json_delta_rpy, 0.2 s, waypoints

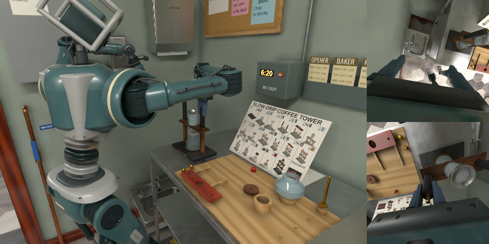R 503 -180 247, 0 0 -100, 42 91 0, 24. L 511 226 348, 24 -19 -95, -40 -91 8, 110. Base. Camera -385 -722 566, 76 56 -33, 59 -81 -2

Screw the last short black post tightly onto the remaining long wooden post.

{"right": {"position": {"x": 0.0, "y": 0.0, "z": -1.0}, "rotation": {"roll": 0.0, "pitch": 0.0, "yaw": -41.6}, "grip": 0.12}, "left": {"position": {"x": 0.6, "y": -0.4, "z": 0.8}}, "base": {"forward": -0.3, "left": -0.1, "turn_left": 0.0}}
